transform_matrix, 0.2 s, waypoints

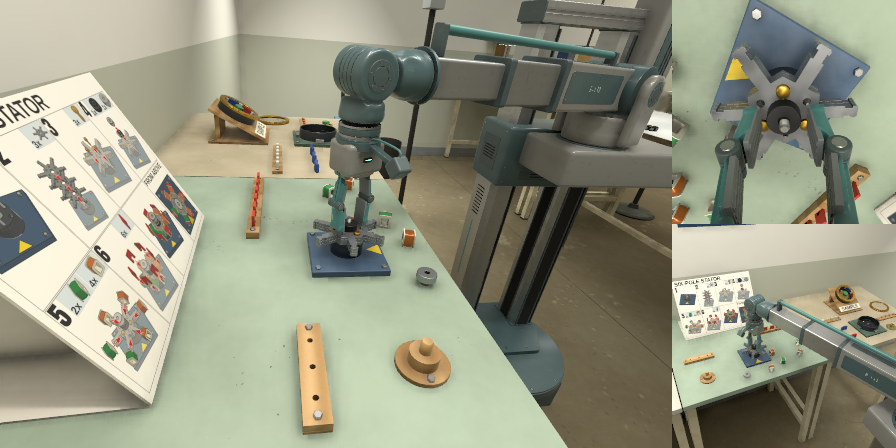R 344 -678 925, 0 0 -100, 50 -87 0, 38. Camera 885 -799 1204, -87 16 -47, 14 99 7
matrix: 0.868 0.497 -0.005 0.344 0.497 -0.868 -0.005 -0.678 -0.006 0.002 -1.000 0.925; gripper: 0.038

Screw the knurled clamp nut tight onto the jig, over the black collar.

matrix: 0.864 0.503 0.003 0.344 0.503 -0.864 0.006 -0.678 0.005 -0.003 -1.000 0.940
